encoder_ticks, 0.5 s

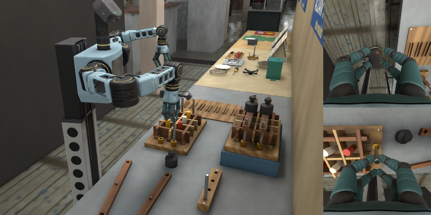R joints 98 53 -92 121 -84 93 -6, 394 -174 154, -1 -4 -100, -28 -96 4, 5, tips 19 -11 130, 19 10 131, -19 4 130, -19 -5 130. L joints 79 117 -65 119 -78 101 -16, 272 498 217, 0 0 -100, 94 -35 0, 28, tips 18 22 131, 19 -22 131, -19 -22 131, -19 21 131. Torso joints 683. Base. Camera 488 -1312 693, -11 91 -39, 99 12 0
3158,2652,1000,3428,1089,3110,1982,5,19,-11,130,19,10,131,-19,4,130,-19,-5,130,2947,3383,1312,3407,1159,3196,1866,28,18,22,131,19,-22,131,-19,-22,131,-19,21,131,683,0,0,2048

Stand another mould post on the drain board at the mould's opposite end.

3140,2654,987,3433,1066,3093,1983,0,19,11,118,19,-25,107,-19,-28,106,-19,25,107,2947,3383,1312,3407,1159,3196,1866,28,18,23,131,19,-22,131,-19,-22,131,-19,22,131,683,0,0,2048
